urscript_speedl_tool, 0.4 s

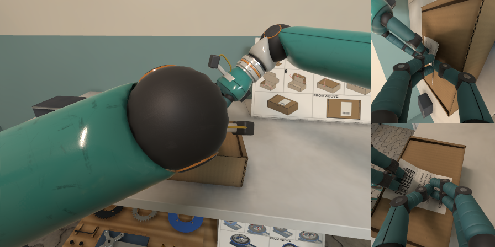R 27 187 383, -70 70 -11, -17 -1 99, 0, tips 0 -7 144, 12 2 146, -12 0 144. L 19 177 314, 11 52 85, -8 85 -51, 0, tips 0 6 144, 12 -5 146, -12 -5 146. Base. Head -6 27. Camera 1065, 0 46 89, 100 0 0

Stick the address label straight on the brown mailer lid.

speedl(in_tool([-0.006, -0.001, 0.007, 0.00, 0.00, 0.00]), a=5) # right
rq_move(255) # right
set_thumb([0.000, 0.000, 0.000]) # right
set_index([0.000, 0.000, 0.000]) # right
set_middle([0.000, 0.002, 0.000]) # right
speedl(in_tool([0.000, 0.000, 0.000, 0.00, 0.00, 0.00]), a=5) # left
rq_move(255) # left
set_thumb([0.000, 0.000, 0.000]) # left
set_index([0.000, 0.000, 0.000]) # left
set_middle([0.000, 0.000, 0.000]) # left
set_base([0.000, 0.000, 0.000])
set_head([0.00, 0.00])
